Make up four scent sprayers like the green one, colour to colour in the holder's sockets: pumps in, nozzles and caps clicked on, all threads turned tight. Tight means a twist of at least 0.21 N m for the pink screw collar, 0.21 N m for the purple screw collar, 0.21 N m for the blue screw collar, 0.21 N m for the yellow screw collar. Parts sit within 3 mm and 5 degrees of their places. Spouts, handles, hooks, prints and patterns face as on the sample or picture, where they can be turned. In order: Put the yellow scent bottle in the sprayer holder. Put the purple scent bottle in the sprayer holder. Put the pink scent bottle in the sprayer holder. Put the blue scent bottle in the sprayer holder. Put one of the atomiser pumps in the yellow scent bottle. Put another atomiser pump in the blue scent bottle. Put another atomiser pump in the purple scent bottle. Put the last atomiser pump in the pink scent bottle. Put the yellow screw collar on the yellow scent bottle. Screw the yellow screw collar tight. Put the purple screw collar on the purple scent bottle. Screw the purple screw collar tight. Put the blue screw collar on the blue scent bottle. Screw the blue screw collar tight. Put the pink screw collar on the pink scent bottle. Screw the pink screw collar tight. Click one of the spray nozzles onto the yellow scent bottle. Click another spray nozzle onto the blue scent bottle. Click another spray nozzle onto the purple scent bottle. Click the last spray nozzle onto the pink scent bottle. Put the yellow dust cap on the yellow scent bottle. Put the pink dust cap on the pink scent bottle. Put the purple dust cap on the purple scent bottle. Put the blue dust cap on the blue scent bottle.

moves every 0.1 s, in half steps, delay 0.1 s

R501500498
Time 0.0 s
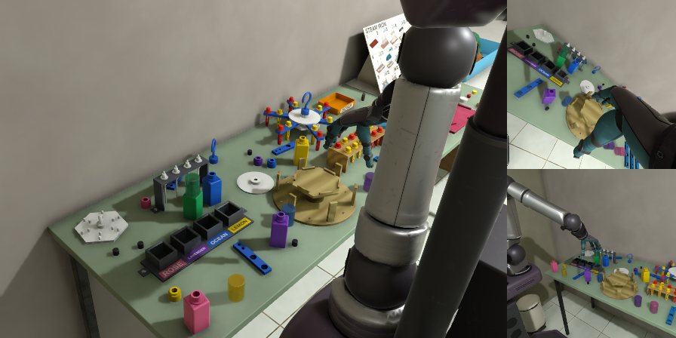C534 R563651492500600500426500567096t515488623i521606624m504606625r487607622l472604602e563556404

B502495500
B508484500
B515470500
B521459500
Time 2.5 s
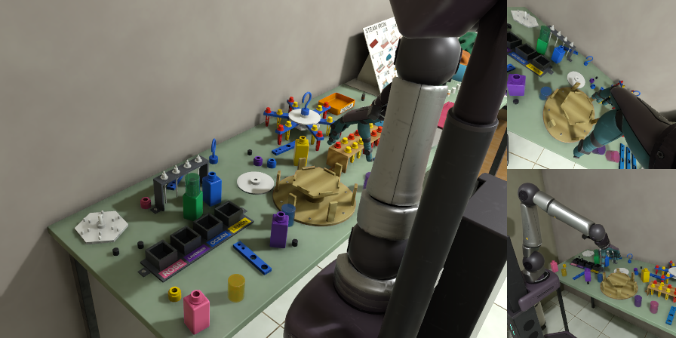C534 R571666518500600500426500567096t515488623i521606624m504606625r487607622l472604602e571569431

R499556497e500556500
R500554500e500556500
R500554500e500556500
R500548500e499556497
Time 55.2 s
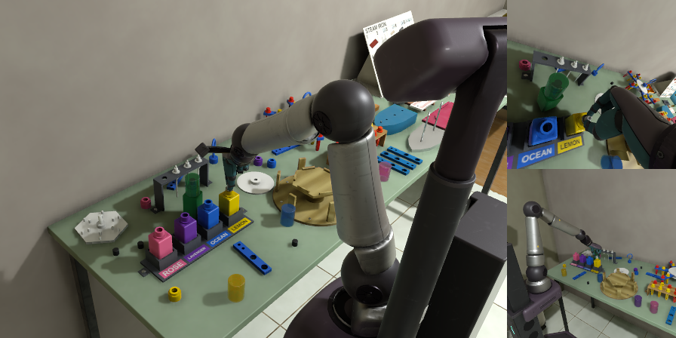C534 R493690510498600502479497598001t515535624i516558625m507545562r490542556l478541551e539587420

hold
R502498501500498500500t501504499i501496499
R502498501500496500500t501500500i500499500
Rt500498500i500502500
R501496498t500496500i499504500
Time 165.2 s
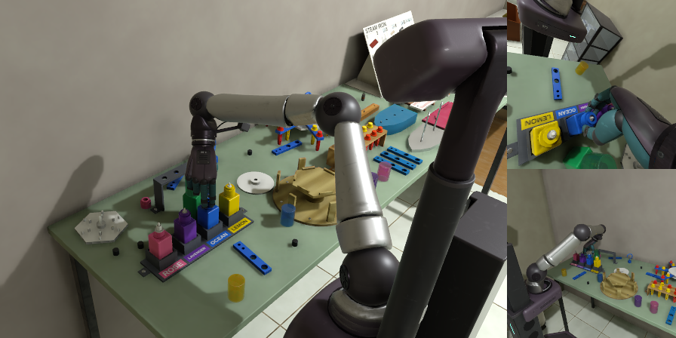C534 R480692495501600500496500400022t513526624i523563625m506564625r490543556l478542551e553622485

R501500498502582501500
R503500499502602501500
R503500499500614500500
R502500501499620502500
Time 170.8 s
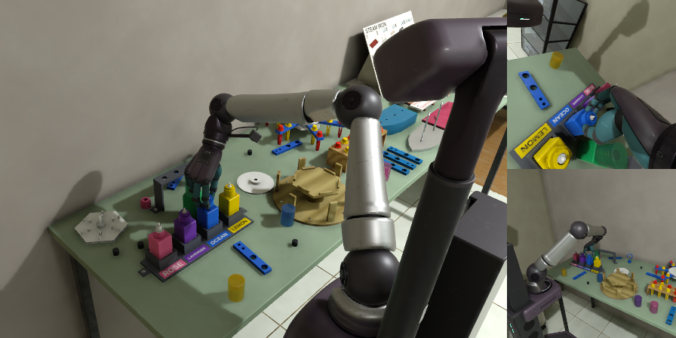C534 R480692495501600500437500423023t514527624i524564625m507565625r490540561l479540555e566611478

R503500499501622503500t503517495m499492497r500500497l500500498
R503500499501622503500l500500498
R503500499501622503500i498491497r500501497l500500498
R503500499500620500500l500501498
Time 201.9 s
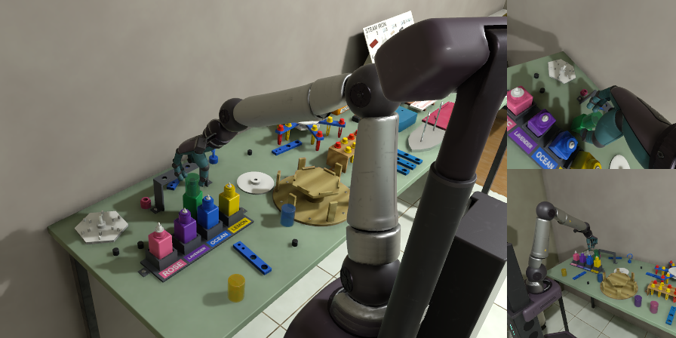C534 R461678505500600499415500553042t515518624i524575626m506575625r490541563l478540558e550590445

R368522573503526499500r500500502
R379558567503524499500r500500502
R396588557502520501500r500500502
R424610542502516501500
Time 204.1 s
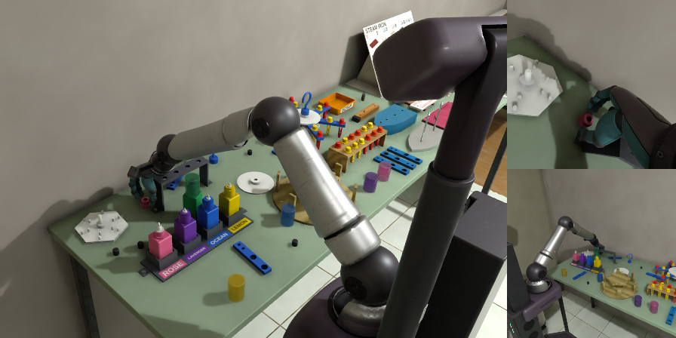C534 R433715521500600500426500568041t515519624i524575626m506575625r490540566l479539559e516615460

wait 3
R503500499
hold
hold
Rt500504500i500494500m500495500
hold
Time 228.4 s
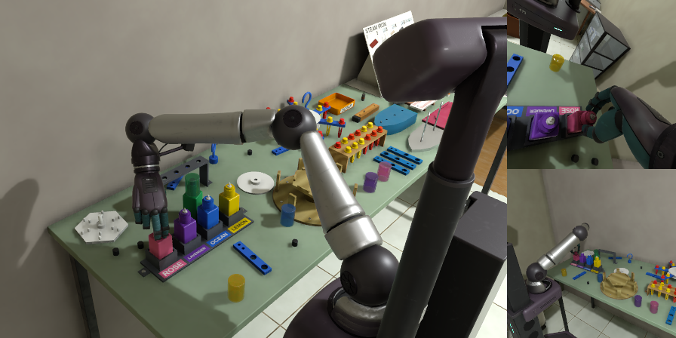C534 R453693466500600500526500404026t515526625i524567625m507567626r490540566l479539559e529629481

R503500499500530500500t501514497i499496499m500494498r500500499
R503498499500558500500t503527492i499491497m500487495r500500497l501501498
R503498499500584500500t503524493i499492497m500489496
R503498499500606500500t503523492i499491497m499488495r500500497l501501497
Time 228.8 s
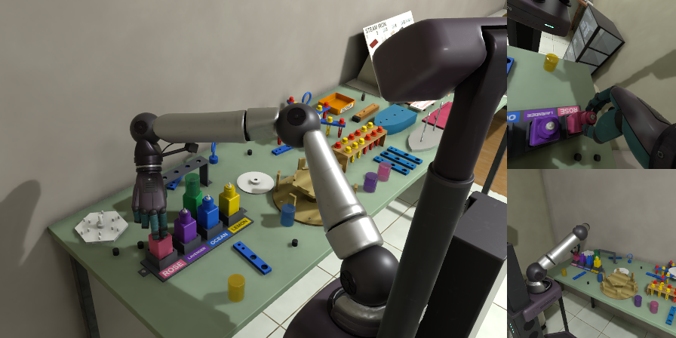C534 R453693466500600500507500400023t514528624i524566625m506566625r490540564l479539558e535626482

R503500499500618500500t504525491i498489497m499487495r500500497
R503500499499624502500t504528489i498487496m500485494l500500498
R503500499499626502500t505531488i497485495m500483493r500500497l500500498
R502500501499626502500t505532487i497484495l500500498
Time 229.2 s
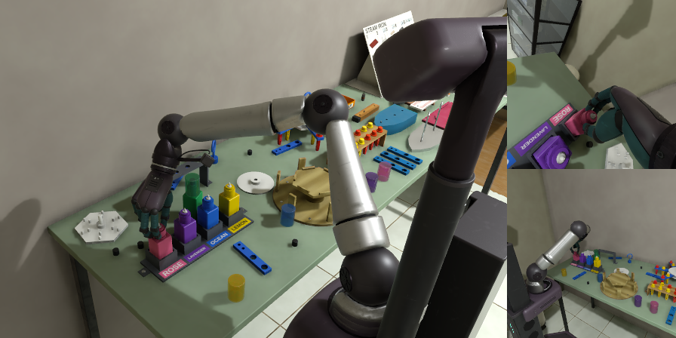C534 R453693466501600500446501416022t514529624i524566625m506566625r490540561l479540555e550613477

R502500501500626500500r500500497l500501498
R502500501500626500500l500501498
R503502499502624501500
R502500501501612503500i498485495r500501498l500501498
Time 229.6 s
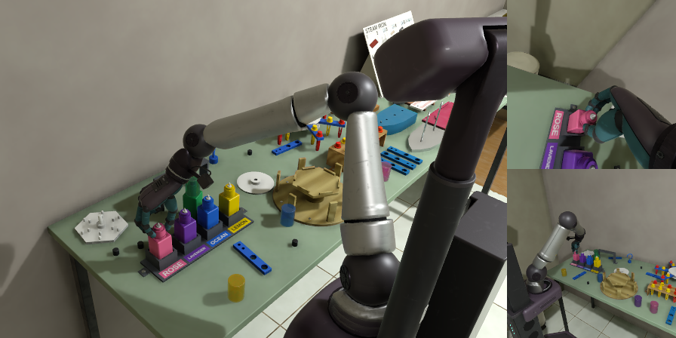C534 R453693466502600499402501480021t514529624i523565625m506566625r490540558l479541552e553597459

R502500501501600503500
R502500501501588503500e455458369
R503500499502580501500t506533486r499502499e456472382
R501498498502576501500e458482398
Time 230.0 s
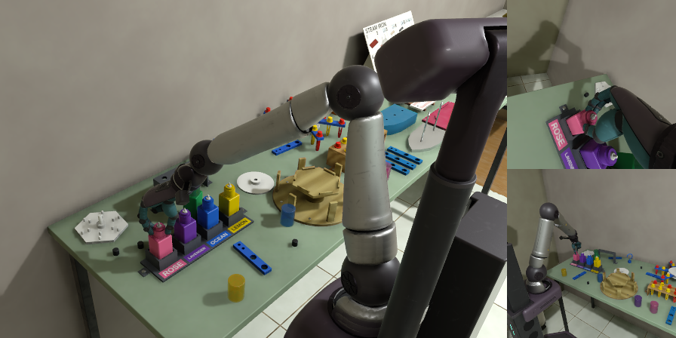C534 R453693466500600499405501532021t514529624i524565625m506566625r490541556l478542551e547588437

R501498498502574501500
R500500500503576499500e458496420
R500498500503582499500
R501498503503590499500
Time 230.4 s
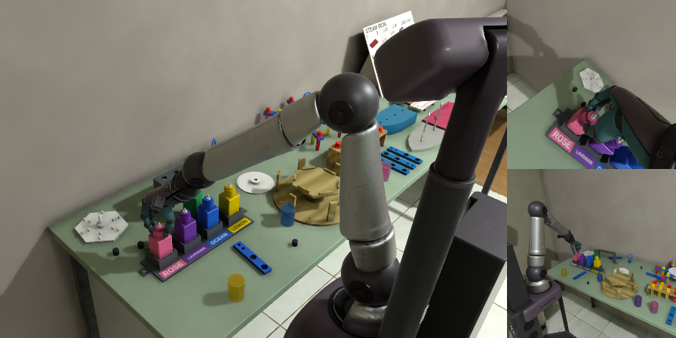C534 R453694466500600498427501568021t514529624i524565625m506566625r490542556l478542551e540587424

R501498503503600499500e439516438
R501498503503608499500
R500498500503600497500t507532487m499483493
R502498501503586497500
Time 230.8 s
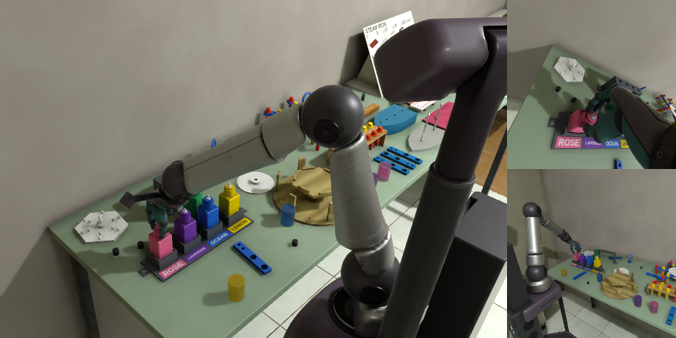C534 R453693466499600498468501595021t514529624i524565625m506566625r490542556l478542551e531590415

R503500499503568499500
R503498499503554499500
R503498499501546498500t504527490i498487496m501487495
R503498499501542498500t503523492i498489497m501489496
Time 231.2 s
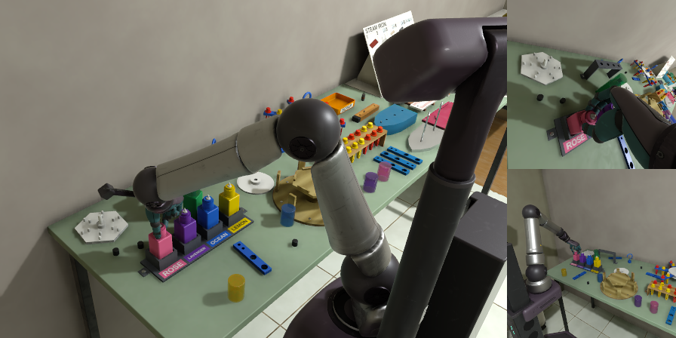C534 R453693466499600500506500600021t516529624i524565625m505565625r490542556l478542551e524593412

R502500501500542500500
R502500501500542500500m500488495
R502500501500542500500
R503500499500542500500t504527490i498487496m500486494
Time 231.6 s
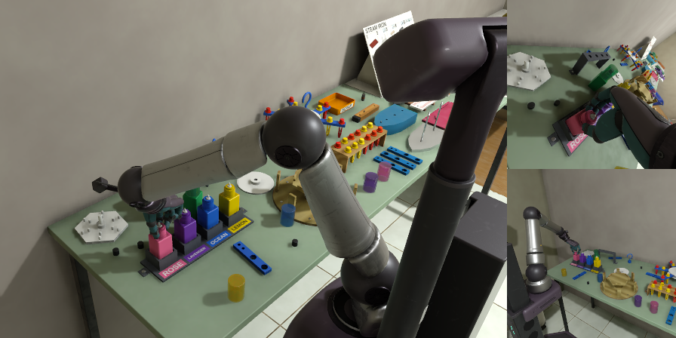C534 R453693466500600500529500596022t515529624i524566625m506566625r490542556l478542551e518597412

R503500499500542500500t505530488i498486495m500485493
R503500499500542500500t507533486i498485494m499483492
R502498501500542500500
R504498502500542500500i497486495
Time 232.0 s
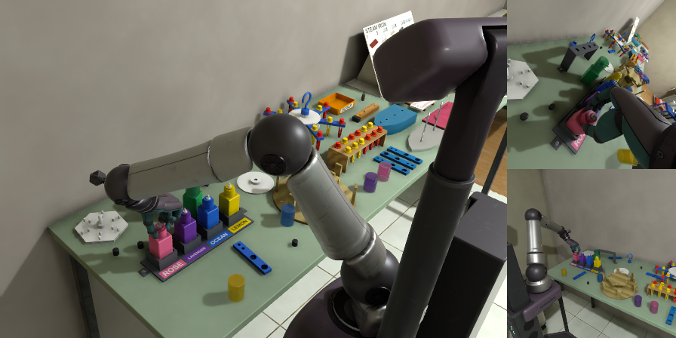C534 R453694466500600500551500586021t513529624i524565625m506566625r490542556l478542551e513600412

R504498502500542500500
R504498500500542500500
R504498500500536500500t511532486
R504498500500528500500
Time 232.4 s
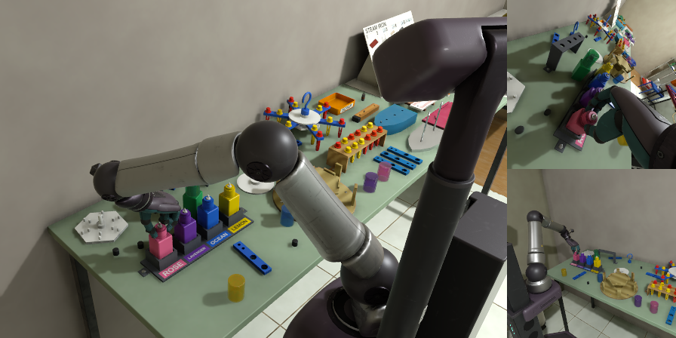C534 R453694466500600501571500571020t510530624i524564624m505566625r490542556l478542551e509604413

R504498500498522499500t514532487m500482492
R504498500498518499500
R503498499500500500500
hold
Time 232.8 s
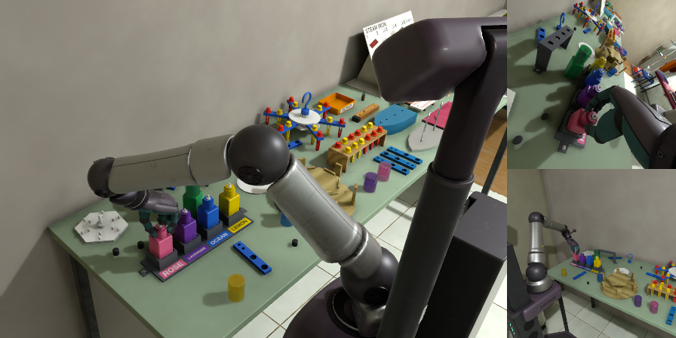C534 R453694466500600500577500564020t510530624i524564624m506566625r490542556l478542551e507605413

Rt516533486i497486495
hold
hold
Rt515531487
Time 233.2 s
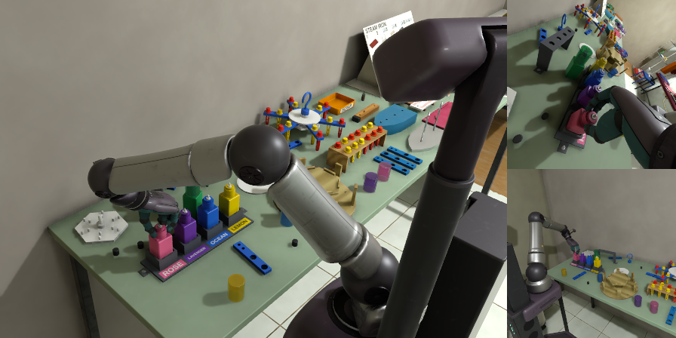C534 R453694466500600501574499567020t511530624i524564624m506566625r490542556l478542551e508605413

R504498502500500500500t507516496i498493498m500491497
R504498502500498500500t499500500i500501500m500500501
Rt499498500i500503500m500502500
R503496499t500496500i500505500m500504500
R503486499499502502500t503489499i500511500m500510499r500499502l500499502
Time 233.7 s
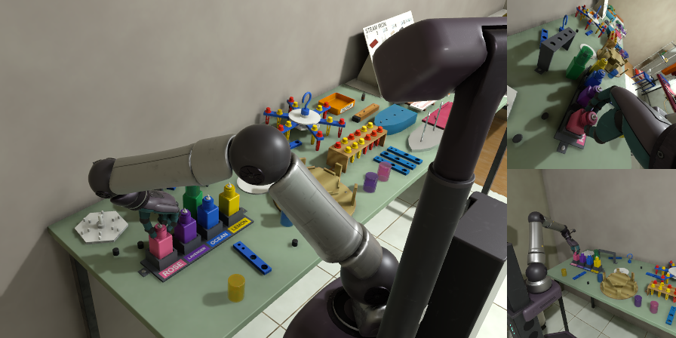C534 R453694466500600501574499568025t510527624i524566625m506568626r490542556l478542551e508604413

R503472499499504502500t504490500i500511501r500499504l501497503
R502462501t504494500i500505501m500504500r500497505l501498505
R502458501r500499506l500499503
R502470501t501501500i499498500r500500504l500500502
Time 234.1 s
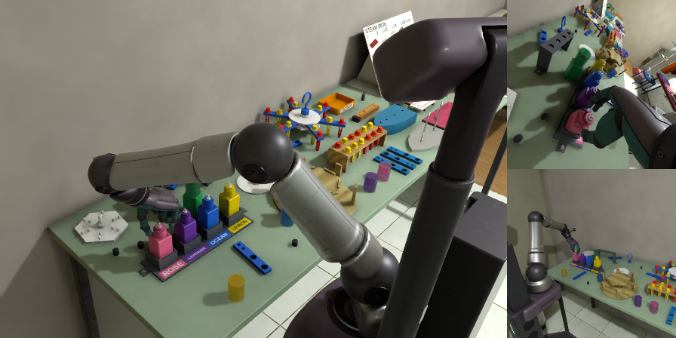C534 R453689466500600500575500567043t514518624i524576626m506576625r490540561l479539555e509603413

Rr500501503l500500502
R504492500r500500502
Rr500500502
Rr500500502l501500502
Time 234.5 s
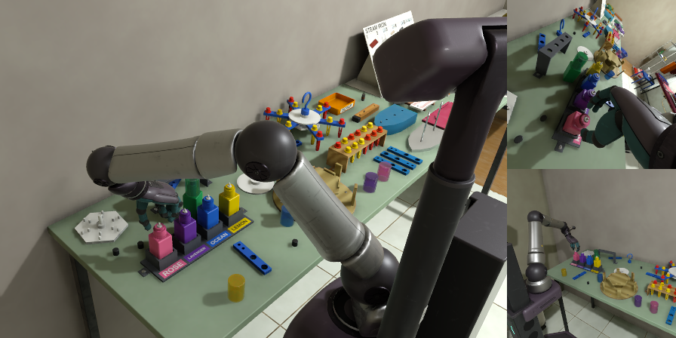C534 R453687466500600500575500566041t514518624i523575625m506575625r490540564l478539557e510603413

hold
hold
R512490503t501505500i500495500m500495500l500500501
R527482507t501510500
R557476513500498500500i500495500m500495500
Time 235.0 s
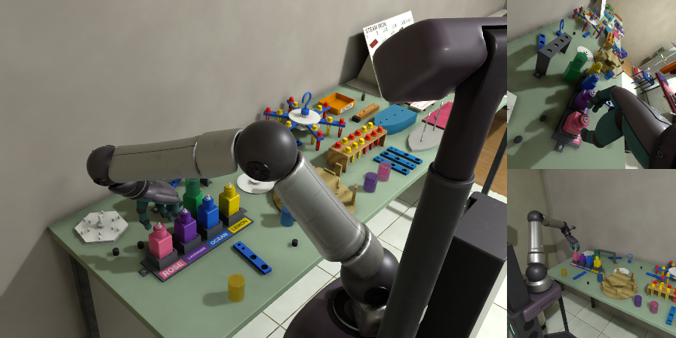C534 R454686466500600500575500566037t515520624i523572625m506573626r490541566l479539559e511602413

R589476520t500503500i500495500m500495500
R623480527500496500500i500498500m500498500
R646484535500496500500t500506498i500496499m500495498r500500499l500500499
R660490536500494500500t500502500i500498500m500498500r500499500l501500500
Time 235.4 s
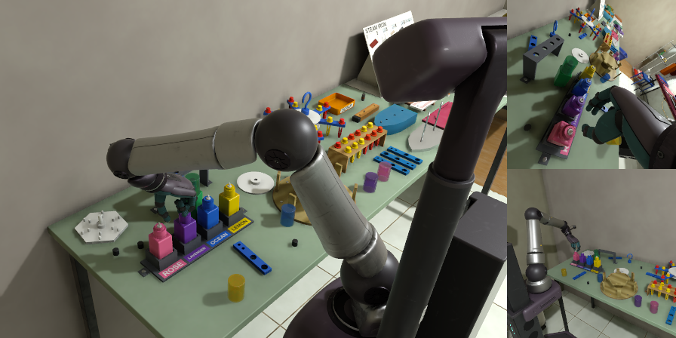C534 R468683470500600500574500568027t515526624i523567625m506568625r490541566l478539559e524593413

R666494539t501509498i500495499m500495498r500500499l500500499
R669498538501494498500t502518494i499490497m500490496r500500497l501501498
R670504538501494498500t500502500i500498500m500498500r500501500l500500501
R669512538t500507498i499496499m500496499r500500499l500500499
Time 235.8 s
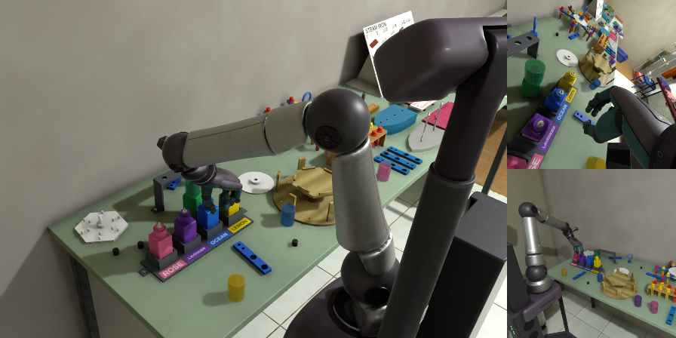C534 R494682476500600501572500570005t517540621i523560623m506560622r490541564l479540558e544586413

R669524538500494500500t498487504i501506502m500507503r500500502l500500502
R661544534m500505502l500500501
R651564532498494499500
R627588527t500496501
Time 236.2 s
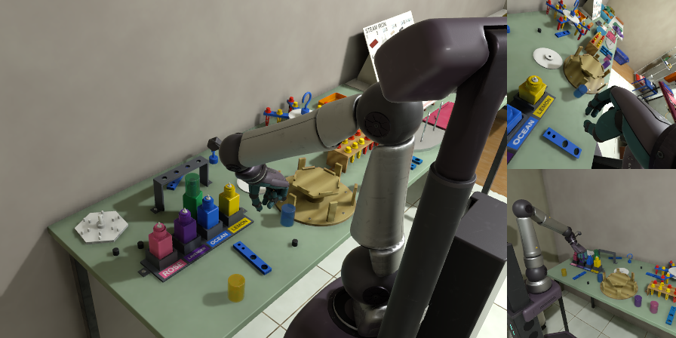C534 R521686483499600500569500572019t515530624i524564625m506565625r490541566l478539559e560583414

R599602522
R566604512501498498500
R538596507
R521576502
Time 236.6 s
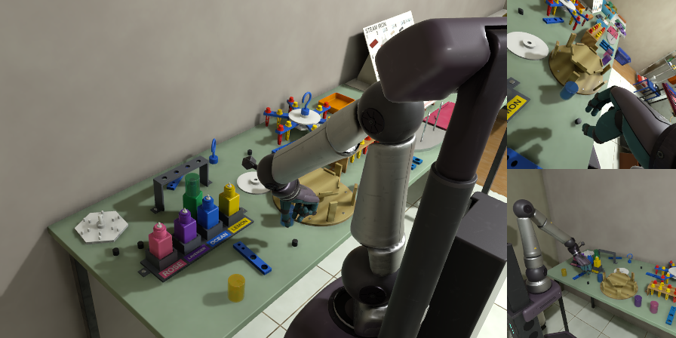C534 R537704486500600500568500573022t515528624i524565625m506565625r490541566l478539560e550584416

R511554500
R504532500
hold
hold
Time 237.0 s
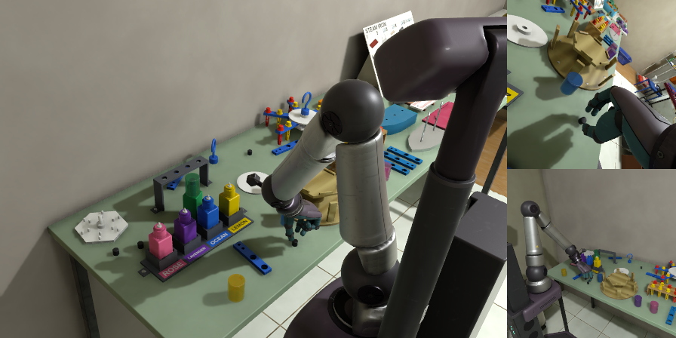C534 R538711486500600500568500574022t515528624i524565625m506565625r490541566l478539560e541587419

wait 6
R501498503
hold
hold
hold
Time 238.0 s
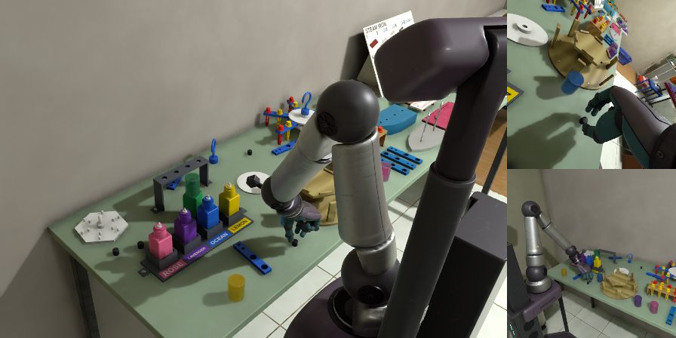C534 R538711487500600500568500573022t515528624i524565625m506565625r490541566l478539560e541587419

R502506501499500502500
R502512501
R502520501
R501522498
R501520498
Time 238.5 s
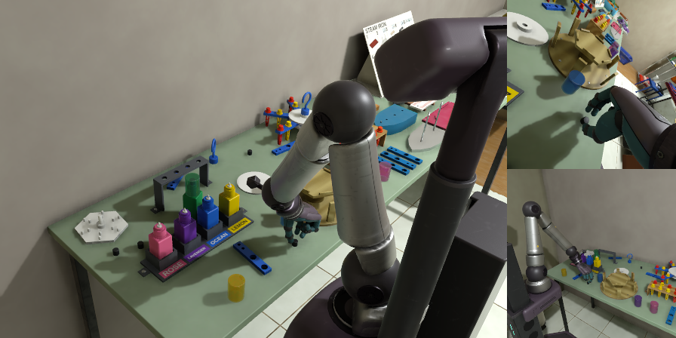C534 R538713487500600500568500573022t515528624i524565625m506565625r490541566l478539560e538588420

R501516498
hold
R502504501
hold
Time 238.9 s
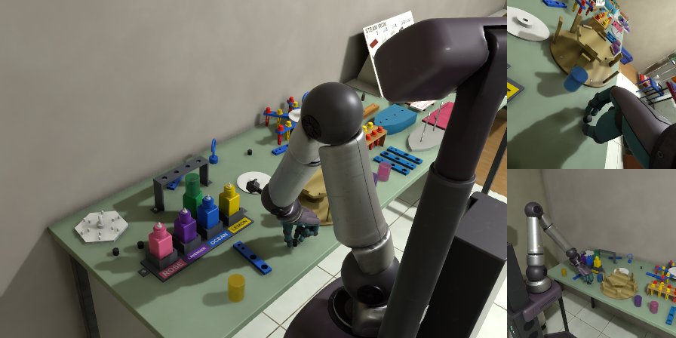C534 R538716486500600500568500574022t515528624i524565625m506565625r490541566l478539560e535589421

hold
hold
Rt500506500i500496500m500495500
hold
Ri500495500m500495500
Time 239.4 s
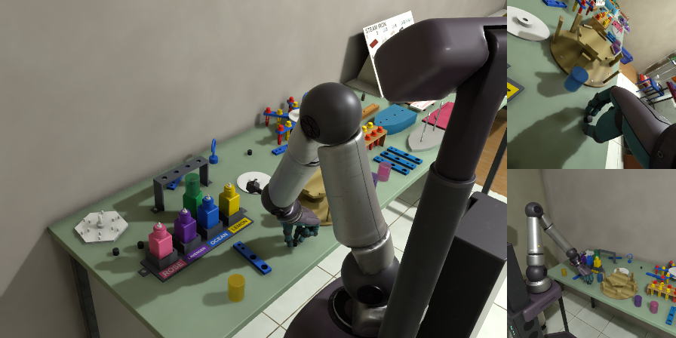C534 R538716487500600500568500573015t515532624i524562625m506562626r490541566l478539560e535589421

Rt500504500i500495500m500495500
Rt500504500i500495500m500495500
Rt500499500i500495500m500499500
Ri500495500
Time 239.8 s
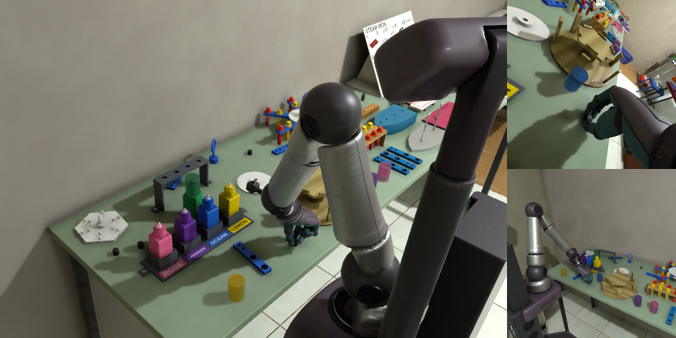C534 R538716487500600500568500573010t515533625i524556626m506559626r490541566l478539560e535589421

Ri500495500
Rt500503499i500499499m500498499
Rt501508498i499499499m500496498r500500498l501500499
R503492499i499500499m500497499r500500497l501500497
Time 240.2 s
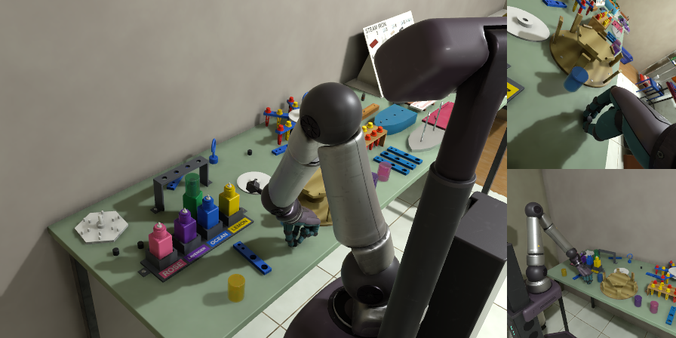C534 R538716487500600500568500573008t515533624i524555625m506558625r490541566l479539559e535589421

R503480499t501506499
R500460500i499498499r500500497
R499434502t500505499i499497499m500496499l500501498
R494406504r500501498
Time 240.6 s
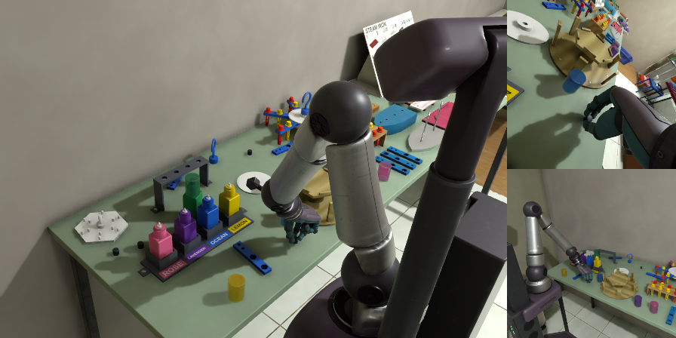C534 R537709487500600500568500574008t515534624i523556625m506558626r490540562l479540556e542586419

R486380507r500501498l500501498
R472366514500502500500
R456362523500506500500t500506498r500501498
R432374534500508500500t500507498i500497499m499496498l500500499
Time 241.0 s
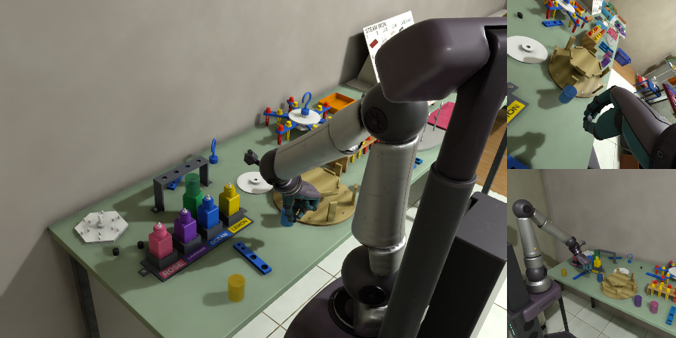C534 R534691489500600500569500573008t515534624i523556625m507558626r490541560l479541554e561583414

R407394548500510500500r500501498l500500498
R383426558500512500500
R369458565500514500500m500496498r499500498l500501499
R367484566500514500500i499497499
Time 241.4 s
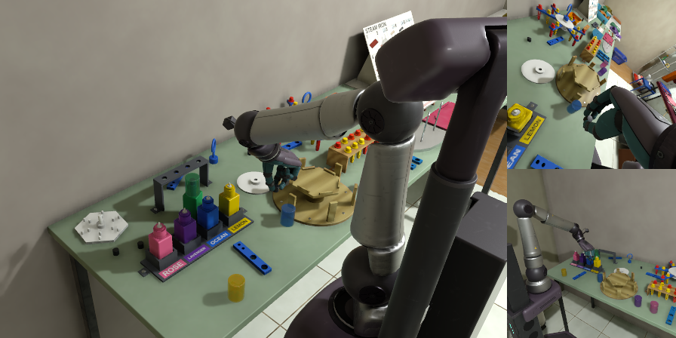C534 R517676497500600500573500568007t515534624i524555625m506558626r490542558l478541553e550584416

R374498563499512502500
R391508554499510502500
R412514546499508502500
R436520534500506500500
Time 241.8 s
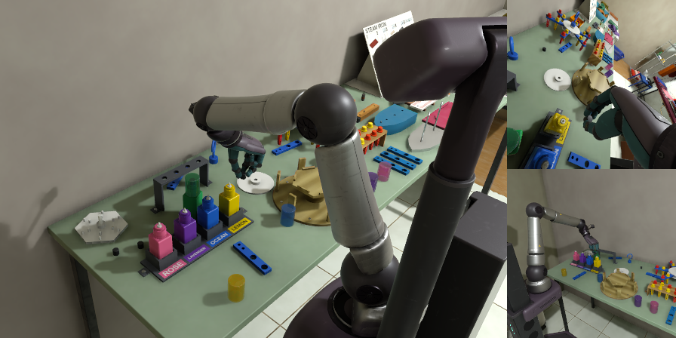C534 R496677507500600500578500563007t515534624i524555625m506558625r489542558l478541553e529591423

R464522520
R483520510t499506498
R497512503501502503500t499505499i500498500m500497499r500500501l501499500
Rl501499501
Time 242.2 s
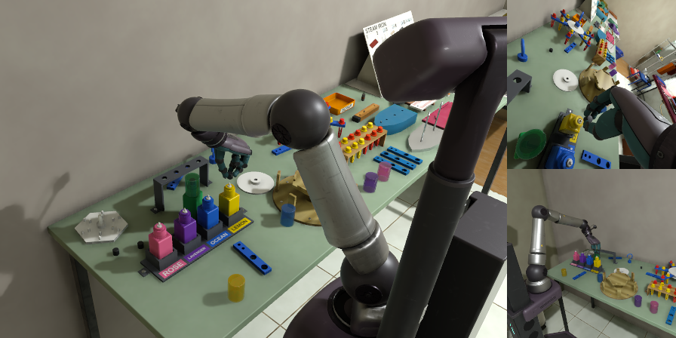C534 R493680509500600500579500562007t515534624i524555626m506558626r490542558l478541553e523595425

hold
Ri499498499r500500501
hold
hold
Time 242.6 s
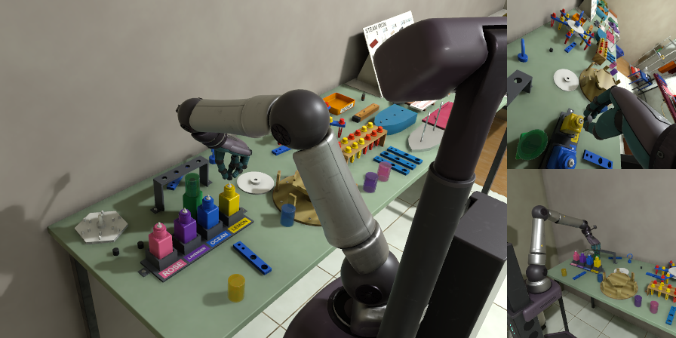C534 R493680509499600500579501561007t515534625i524555625m506558626r490542559l479540553e523595425

hold
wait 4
R502506501500500494500
R501512503501500487500
R501518503501500487500
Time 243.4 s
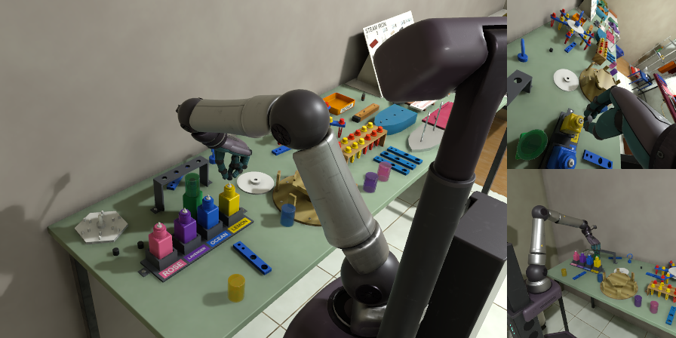C534 R493681509502600500579498561007t514534625i524555625m506558626r490542559l479540554e522595426

R501518503
R502516501
R503512499
R503508499
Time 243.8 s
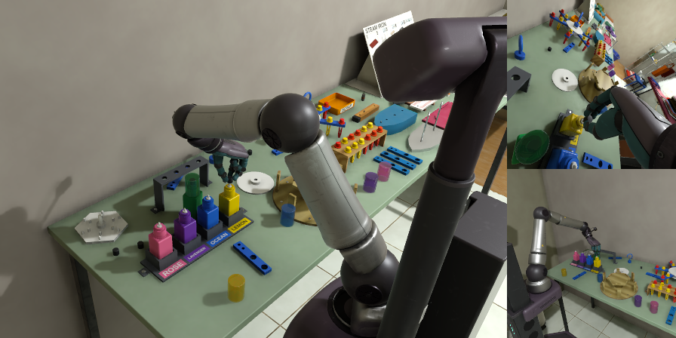C534 R493684510505600500579495561007t514534625i524555625m506558626r490542559l479540554e519597426

R503506499
hold
hold
Rt501506498m500496498
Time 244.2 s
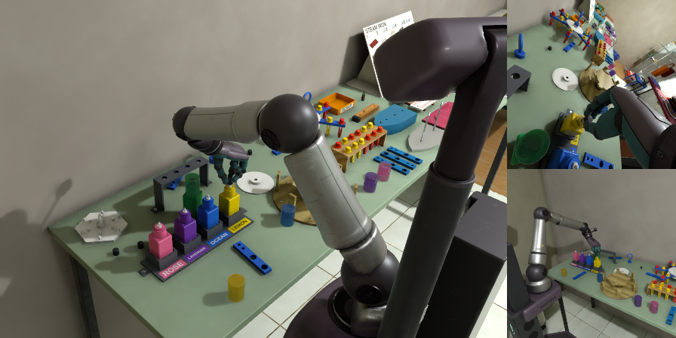C534 R493685509505600500579495561007t514534625i524555625m506558626r490542559l479540554e519597426

Rt501507498
Rm500495498r500500499
Rl500501499
Rt501513496i499494498m500493497
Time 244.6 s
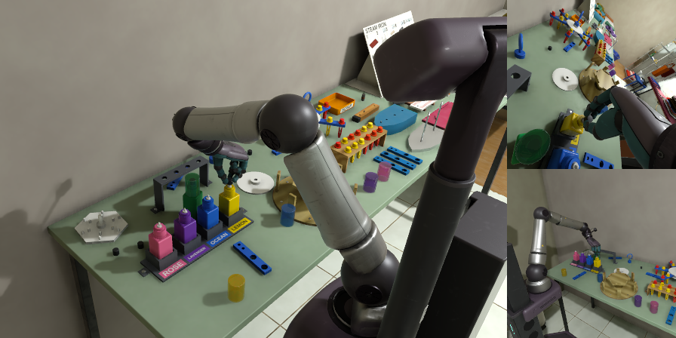C534 R493685509505600500579495561007t515534624i524555625m506558625r490542559l478541553e519597426

Rt502522491i498490496m499489494
R502502501t503526489i497488495m499487493r500501499
R502506501t503526489m499486493r500501498l500500499
R503508499i497488495
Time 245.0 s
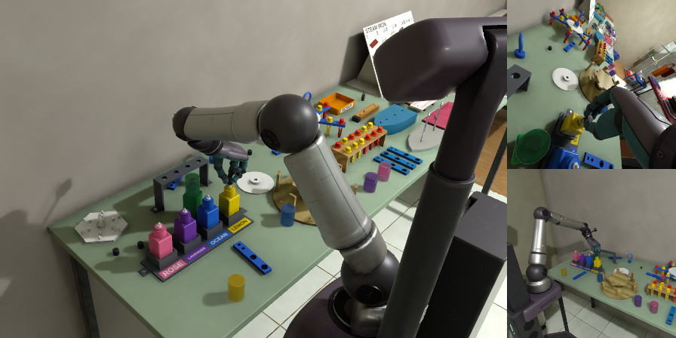C534 R493685509505600500579495561004t515536624i523554625m506557625r490542558l478541553e519597426

R503510499t502524490l500500499
R503510499
hold
hold
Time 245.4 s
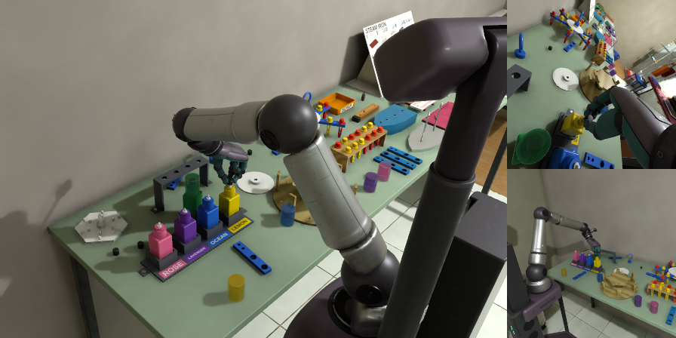C534 R492685509505600501579495561004t516536624i523554625m506557625r490543556l478541551e519597426

hold
R503510497
R503514497
R503516497
R503520497
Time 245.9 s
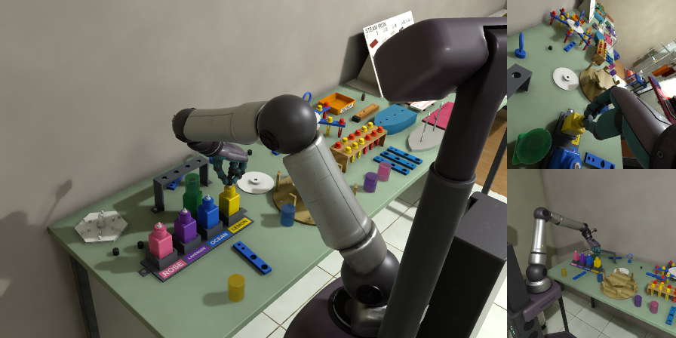C534 R492686509505600501579495561004t516536624i523554625m506557625r490543556l478541551e518598426

R503522497
R503520499
hold
Rt503525489m499487494
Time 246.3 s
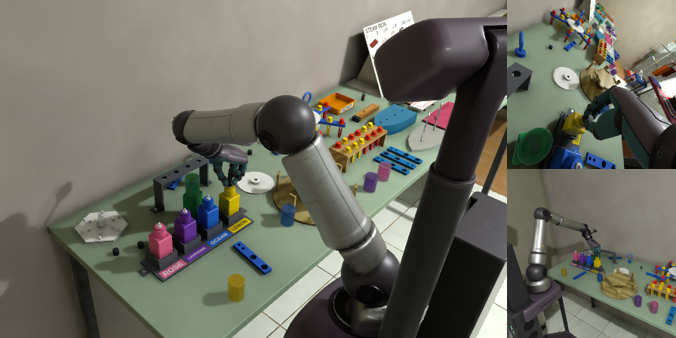C534 R492687509505600501579495561004t516536624i523554625m506557625r490543556l478541551e518598427

hold
hold
R504508500t501513496i499494498m500493498
R504500500t500499500i500499500m501500500
Rt500497500i500502500m501502500
